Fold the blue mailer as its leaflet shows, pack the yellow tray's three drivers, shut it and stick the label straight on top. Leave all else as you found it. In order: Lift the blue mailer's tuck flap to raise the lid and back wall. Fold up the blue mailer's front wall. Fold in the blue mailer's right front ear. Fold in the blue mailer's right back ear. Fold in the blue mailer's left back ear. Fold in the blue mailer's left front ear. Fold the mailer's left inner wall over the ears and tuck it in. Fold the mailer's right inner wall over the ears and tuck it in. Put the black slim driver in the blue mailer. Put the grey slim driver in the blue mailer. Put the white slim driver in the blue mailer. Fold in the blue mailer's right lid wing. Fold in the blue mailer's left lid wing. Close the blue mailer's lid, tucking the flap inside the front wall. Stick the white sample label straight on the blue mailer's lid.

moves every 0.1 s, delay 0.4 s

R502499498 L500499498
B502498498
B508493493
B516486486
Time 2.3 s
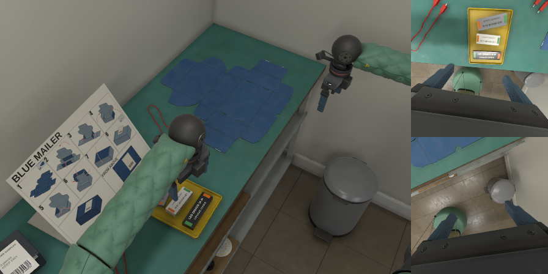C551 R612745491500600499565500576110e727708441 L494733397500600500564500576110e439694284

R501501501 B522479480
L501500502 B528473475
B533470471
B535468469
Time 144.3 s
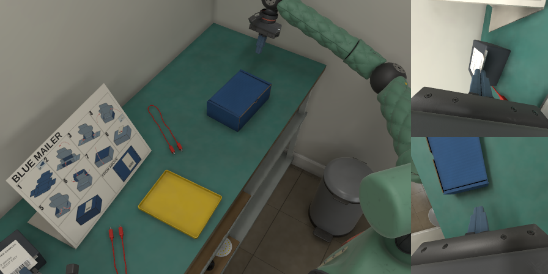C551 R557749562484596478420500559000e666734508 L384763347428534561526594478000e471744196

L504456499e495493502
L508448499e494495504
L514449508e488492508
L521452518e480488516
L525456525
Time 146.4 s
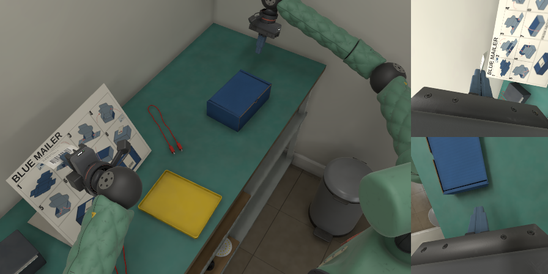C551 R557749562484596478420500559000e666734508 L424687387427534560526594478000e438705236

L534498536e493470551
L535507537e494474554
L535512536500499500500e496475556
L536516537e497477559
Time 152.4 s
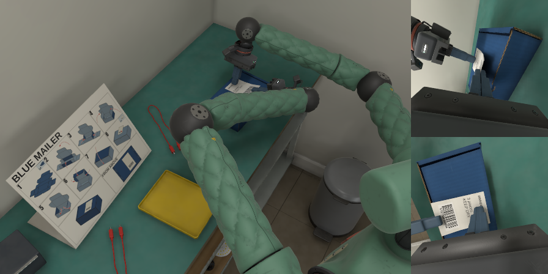C551 R533763532484596478420500559000e658744507 L550760520425534556527594479000e496697417

hold
hold
hold
L500499499
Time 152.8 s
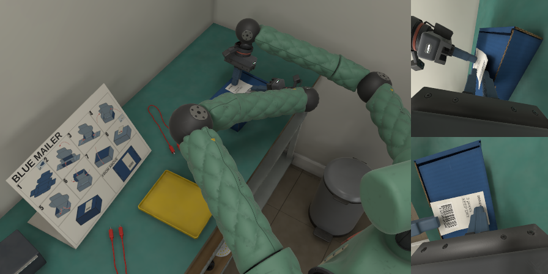C551 R533764532484596478420500559000e658744507 L549759519425535556528594479014e496697417

hold
hold
L500498499
hold
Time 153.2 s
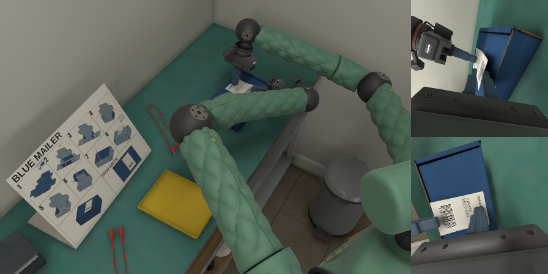C551 R533764532484596478420500559000e658744507 L550759519425535556528594479014e496697417

hold
L512498489500505500500e501497500
L523498479500510500496
L524501476501513500500
L517510481500514500486
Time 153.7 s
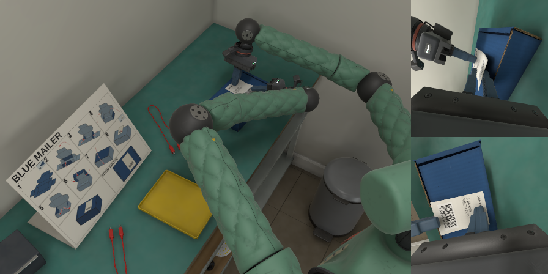C551 R533764532484596478420500559000e658744507 L550760520425535556528594479014e496697417

L506521488500516500500
L498530494500516500500e482511492
L491525500500511500500
R501502497 L490513504500506500500
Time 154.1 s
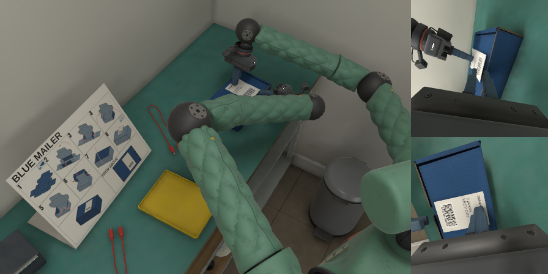C551 R533764532484596478420500559000e658744507 L557760513432535565525594476011e494694416

R507502493 L493504503
R514502488
R518503486 L500498499
R519503485
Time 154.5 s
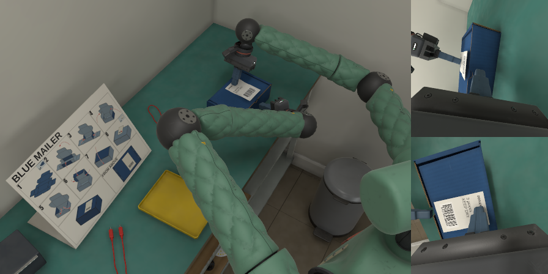C551 R533764532484596479420500560000e658744507 L557770511447534577520594472000e488696412

R518503485
R519503485
R518503485e516501498
R519503485
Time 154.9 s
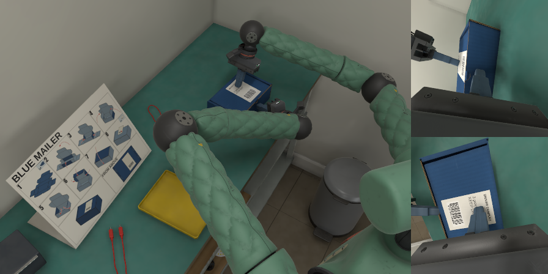C551 R536764529483596479420499560000e663745507 L556772511448534578519594471000e486697412

R519503485
R518503486
R512502490
hold
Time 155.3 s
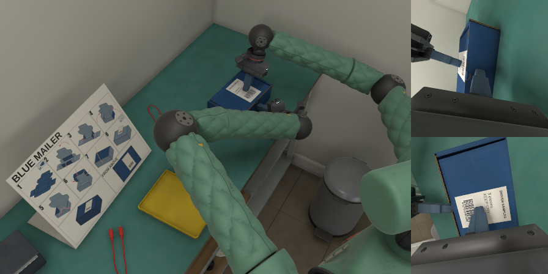C551 R544764524482596479420498560000e671745506 L556772511448535578519594471000e486697411

R501502497499499499500
hold
hold
R503484502 L506490485499499499510
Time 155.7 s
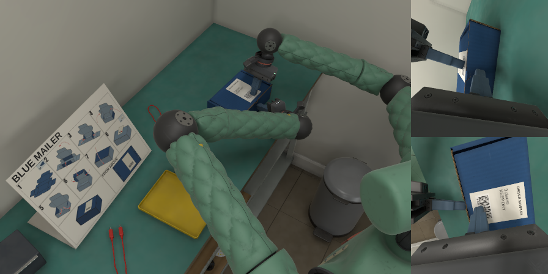C551 R551764519483596479420499560000e678745505 L556772511448535578519594471000e486697411

R507468507500500500515 L510481471497497497518e496493496
R513461515501501501500 L501473463494494494500e487490489
R518467523503501502530 L486472462492491492514e479491483
R521474529503501503500 L477472463491489491500e474493479
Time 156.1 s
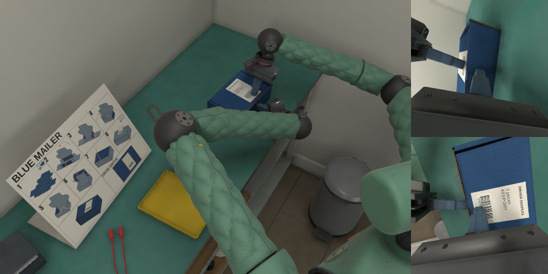C551 R551764519483596478419499559000e678745505 L555772511448535578519594471000e486697411

R523477532503501503524 L476473464490489490514e474495478
R525477533503502503500 L477473464489488490500e473496477
R524477532504502503515 L477473463490489490514e474496476
R525477533504501504500 L477471462490488490500e476492475
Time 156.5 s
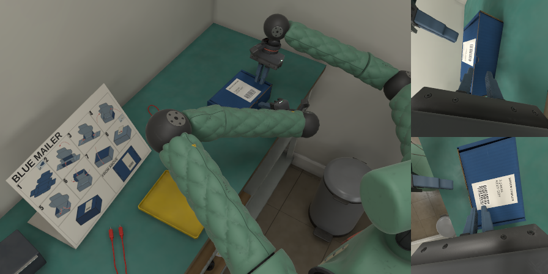C551 R556752525482596480420497560021e681740505 L555763498445544571529590466032e480692406

R522478529503501503500 L479473465490489491500e484476475
R515485518502501502500 L487482478493493494500e494477484
L495492490
hold
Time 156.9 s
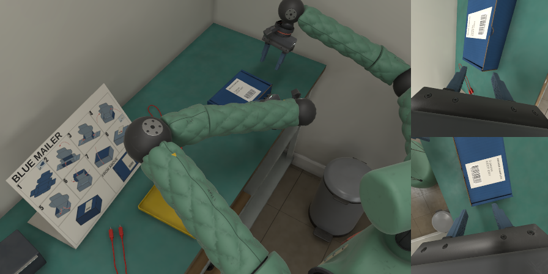C551 R566743540477596485421491561060e688736504 L545752484442561554546579460060e469688396

hold
hold
hold
R500497497
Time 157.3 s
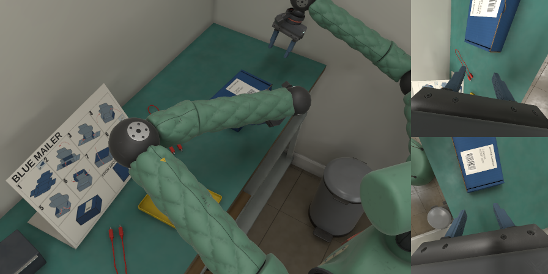C551 R573737548473596488422486562060e691734503 L539745474444571542557570458060e464680388

R499497497 L500498498
R498497497
hold
hold
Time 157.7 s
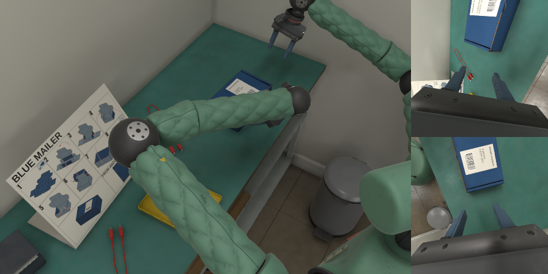C551 R572737548473596488422486561060e691734503 L539745474444571542557570458060e464680388

hold
hold
hold
hold
